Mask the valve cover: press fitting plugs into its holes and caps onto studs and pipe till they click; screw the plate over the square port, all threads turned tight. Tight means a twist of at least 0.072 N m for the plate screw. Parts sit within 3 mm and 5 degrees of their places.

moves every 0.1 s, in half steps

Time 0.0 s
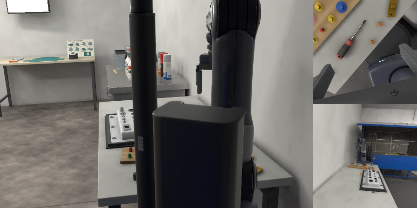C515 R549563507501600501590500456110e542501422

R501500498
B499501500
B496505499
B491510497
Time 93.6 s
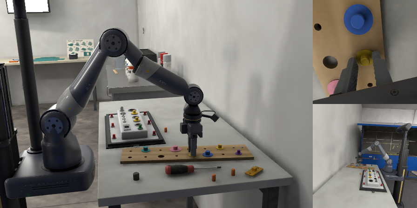C515 R533628536500600500516500401026e464521535

hold
hold
R498498499500500500474
hold
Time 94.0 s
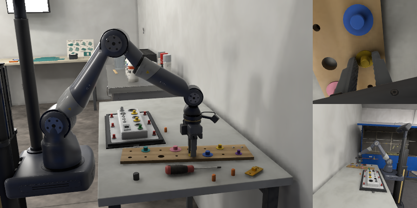C515 R532629536500600500516500401021e464521535

hold
hold
hold
hold
R498486499
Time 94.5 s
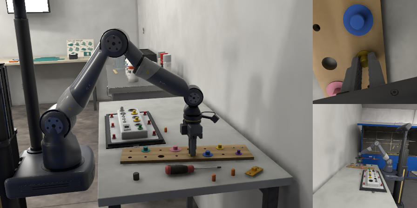C515 R532629536500600500516500401013e464521535

R497472501
R487454514
R471444533
R453450555
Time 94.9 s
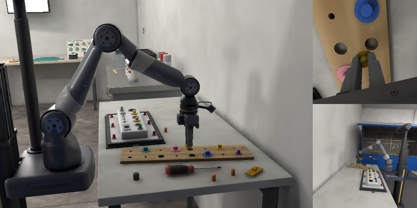C515 R530620539500600500516500401013e458517537

R437466572
R431478580
R430484582
R430484582
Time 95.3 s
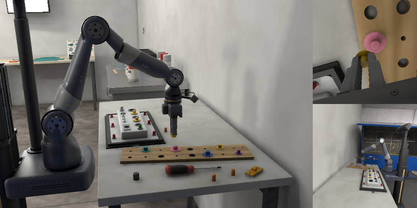C515 R514615558500600500516500401013e446510543

R430484582
R431484580
R430484582
R430484582
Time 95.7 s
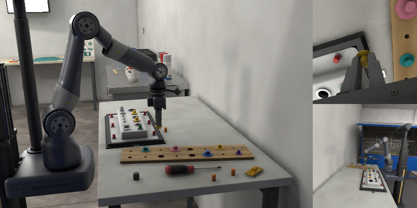C515 R499611576501600500516500401013e436506547

R431484580
R431484580
R431486580
R435490575
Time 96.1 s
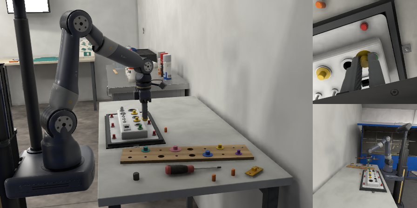C515 R484608594501600500516500401013e427504550

R445496564
R464506543
R482514520
hold
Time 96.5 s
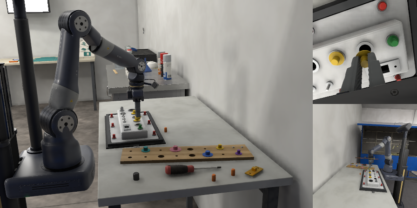C515 R477610602500600500516500401013e426504553

hold
R501500498
R501500498
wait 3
R502498496
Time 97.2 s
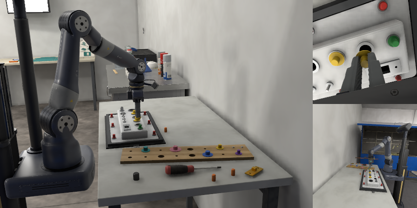C515 R477610602500600501516501401013e426505553

hold
hold
hold
R499510497
R499522497
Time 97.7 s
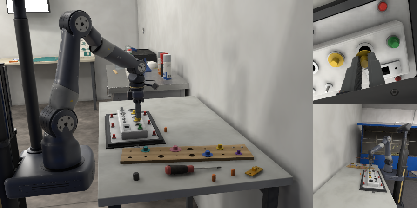C515 R477612601500600501516500401013e426505554

R499530497
R498532499
R498530499
R499528497
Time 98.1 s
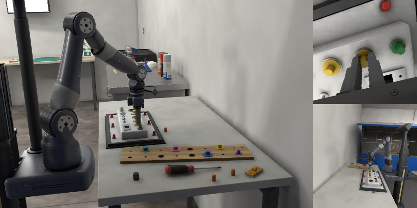C515 R477618602500600500516500401013e429506556

R499524497
R499526497
R499528497
hold
hold
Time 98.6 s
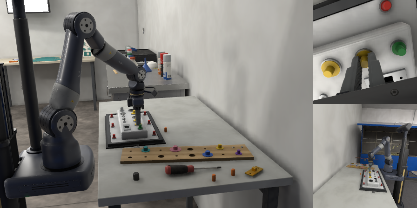C515 R477619602501600501516501401013e430506557

R499514497
R499502497499500502513
R499500497
hold
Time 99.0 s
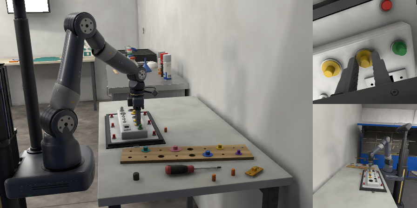C515 R477619602500600501516501401024e430506557

hold
R500498496
R499488497
R504476495
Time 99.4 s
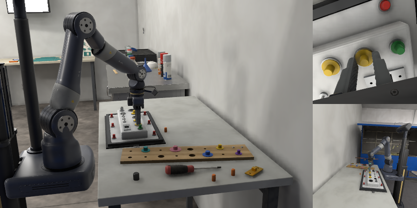C515 R477617601500600500516500401026e429506556

R520468481
R541468462
R561482443
R571498432500500500504
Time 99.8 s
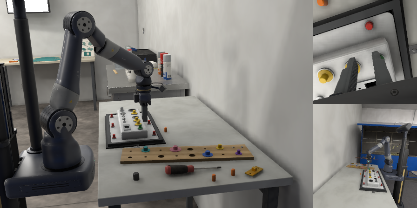C515 R487612592500600501516501401026e430505552

R575508427
R577510428
R577510428
R575508427
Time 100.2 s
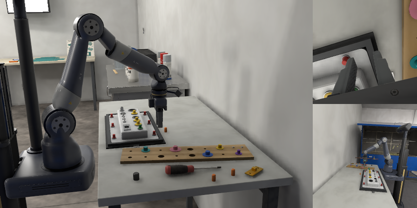C515 R503614577499600501516501401030e439508550

R576510425
R575510427
R577510428
R574510429
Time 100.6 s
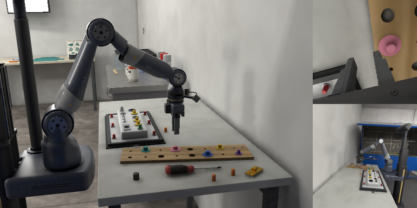C515 R518616564499600500516500401030e450512546

R575510427
R574508429
R574508429
R574510429
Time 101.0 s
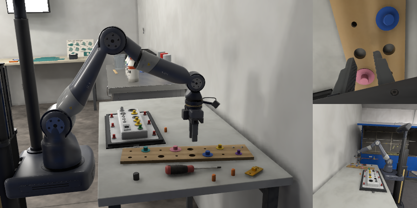C515 R537618546499600500516500401030e462519540

R569514435
R557516445
R534518465
R515518483
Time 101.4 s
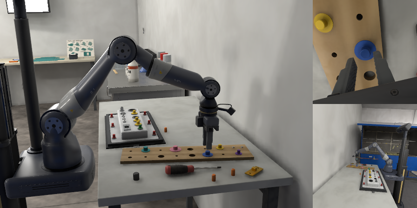C515 R547622537499600500516500401030e471527536

R504512495
hold
hold
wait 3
R496498500
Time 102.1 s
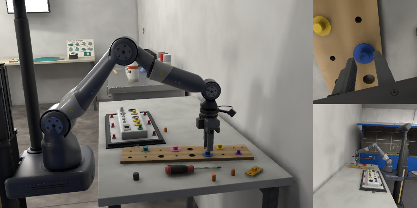C515 R548624536500600500516500401030e472528535

hold
R497498501
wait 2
R498508499
R498520499
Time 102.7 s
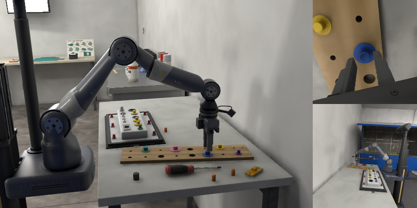C515 R547624536500600500516500401030e472528536

R498526499
R498522499
R498514499
R498504499
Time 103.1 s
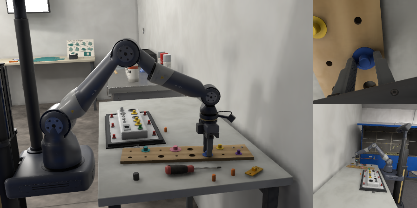C515 R547629536500600500516500401030e474530536

hold
R498498499501500498470
hold
hold
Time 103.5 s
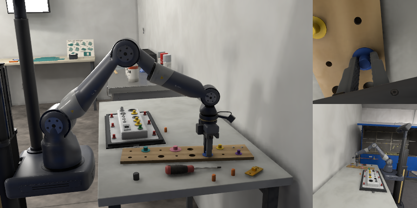C515 R547629536500600500516500401017e473530535

hold
hold
hold
R498484499
R496468503
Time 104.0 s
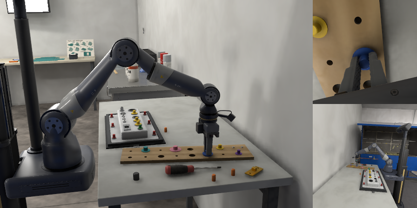C515 R547628536500600500516500401016e473529535

R486452520
R471446542
R455456567
R444474584
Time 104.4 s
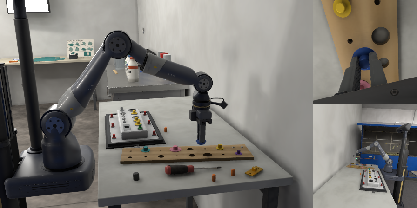C515 R540618547501600500516500401016e466523539

R438486592
R438488592
R437490594
R437490594
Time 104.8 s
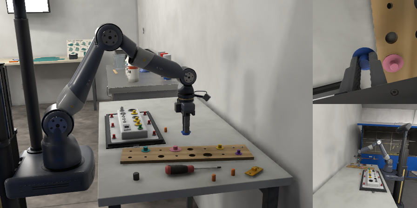C515 R527616568501600500516500401016e457517547

R438490592
R438490592
R438490592
R438488592
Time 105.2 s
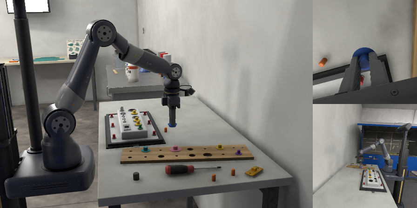C515 R516614585501600500516500401016e449513555

R438490592499500502500
R438490592
R440490593
R438488592
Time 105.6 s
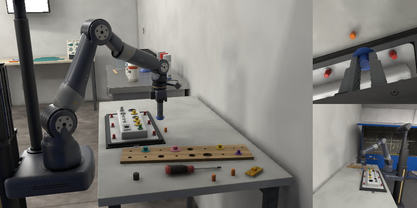C515 R502612606500600499516499401016e443513562

R439490590
R439490590
R441490591
R439492590
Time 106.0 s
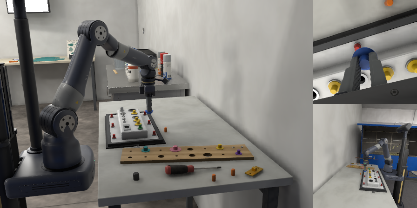C515 R487610629500600499516499401016e438514570

R439490590
R438490592
R441490591
R441492589
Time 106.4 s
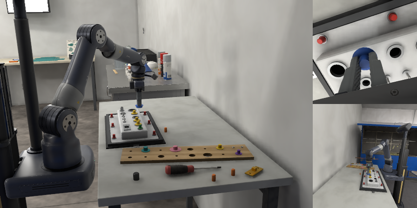C515 R476608646500600500516500401016e435518580

R443494586
R448500575
R466508548
R484514524
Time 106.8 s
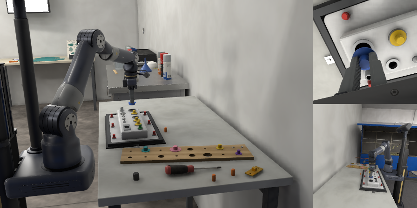C515 R465608662500600500516500401016e432523589

R495510506
R498504499
hold
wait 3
R502498496
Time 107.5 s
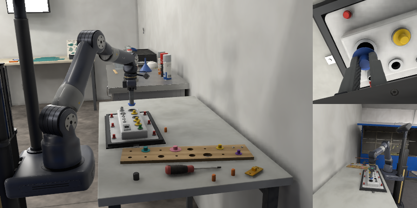C515 R465610663500600500516500401016e432524590

hold
hold
hold
R499512497
R499524497
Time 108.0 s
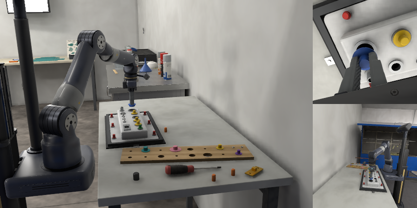C515 R465611663500600500516500401016e432524591

R499532497
R499530497
R499532497
R499530497
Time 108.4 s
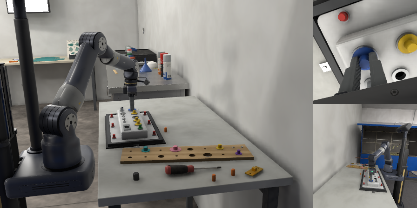C515 R465618663500600500516500401016e433526592

R501526498
R501534498
R501536498498500499500
hold
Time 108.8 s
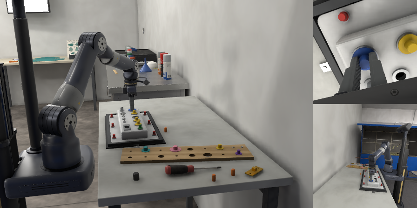C515 R465618663500600501516501401016e433526593

hold
R501518498
R501502498497500501514
R501500498
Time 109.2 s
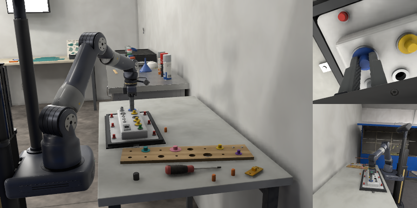C515 R465618663500600500516500401021e433526593

R501500498500500500500
hold
R498498499
R498486499
R503474495
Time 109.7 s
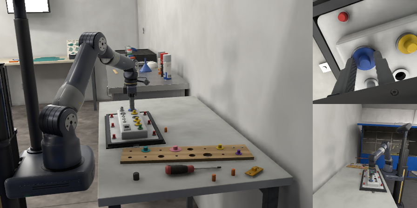C515 R465618663500600500516500401030e433526592

R519466474
R539468450
R557480432
R566494423500502500495
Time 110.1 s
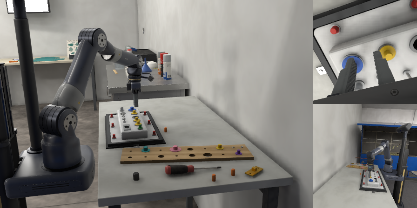C515 R472612654500600500516500401030e435521586

R571502417
R569504416500500500500
R569506416
R570506418
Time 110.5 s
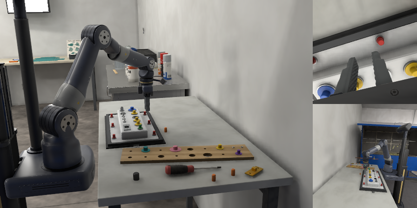C515 R488613636500600500516500401025e440518577

R570506418
R568506418
R569504416
R568504418
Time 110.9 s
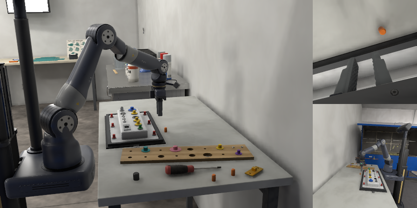C515 R503614619500600500516500401025e447517570

R569506416
R568506418
R570506418
R571504417
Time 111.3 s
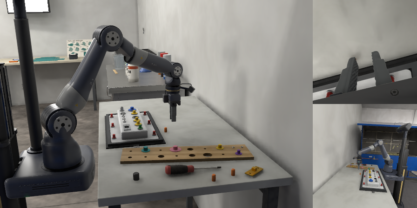C515 R519616601500600500516500401025e454519563

R568504418
R569506416
R569506416
R568506418
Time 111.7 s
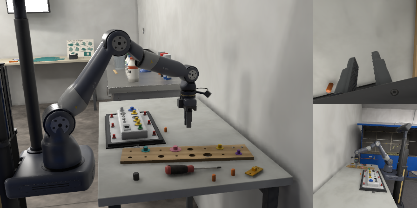C515 R533617586500600500516500401025e463523556

R568504418501500498500
R568504418
R570506418
R567508421500500500500
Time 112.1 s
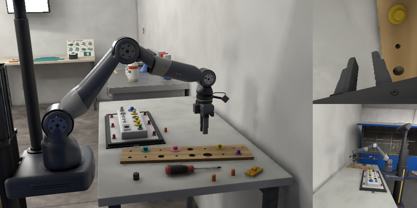C515 R550618566500600500516500401025e473530549

R563510424
R554512433
R535516455
R515518478
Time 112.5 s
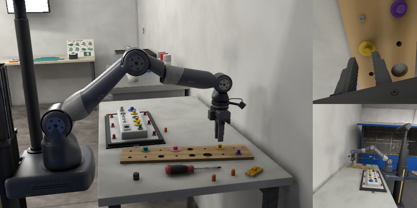C515 R561621553500600500516500401025e481540543

R504512495
hold
R498498499
hold
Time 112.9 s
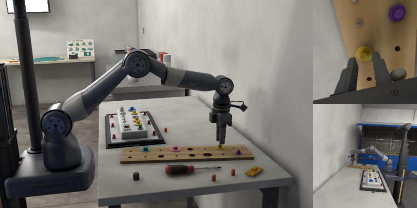C515 R562623552500600500516500401025e482541543

hold
hold
R497500501
hold
R497498501
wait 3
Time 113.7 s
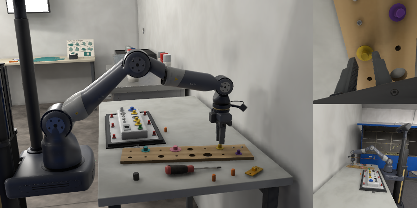C515 R562623552500600500516500401025e482541543

R498510499
R498522499
R498526499
R498522499
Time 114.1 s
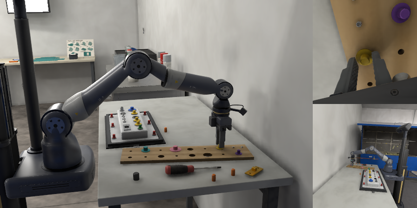C515 R562627552500600500516500401025e483542543

R498514499
hold
hold
R498498499500500500475
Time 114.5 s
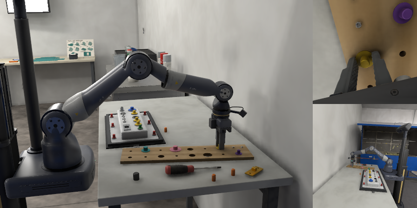C515 R562629552500600500516500401025e483543543

hold
hold
hold
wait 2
R498486499
